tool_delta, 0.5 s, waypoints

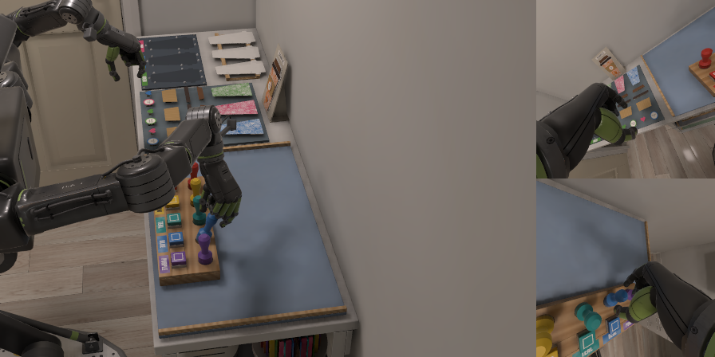R -108 1136 1295, -36 93 -7, 78 26 -57, 26, tips 15 18 124, 15 76 126, 6 43 74, -10 40 66, -21 39 60. L -348 1018 1703, 0 100 -1, -95 0 -30, 27, tips 15 -18 124, 15 -76 126, 6 -44 74, -10 -40 66, -22 -39 59. Base. Camera 2046, 1 62 78, 100 -1 0

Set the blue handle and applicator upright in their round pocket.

R500500500500500500474t500514500i500486500m499500500r500500501l501500500 L500500500500500500499t500500500i500501500m500500500r500500500l501500500 B500500500
